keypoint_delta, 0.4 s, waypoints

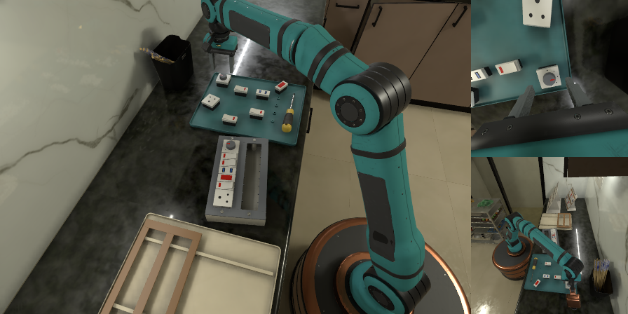R -66 611 838, 0 100 0, -96 0 26, 62. Base. Camera 692, -2 82 57, 100 3 0

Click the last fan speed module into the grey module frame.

R500541499 B500500500
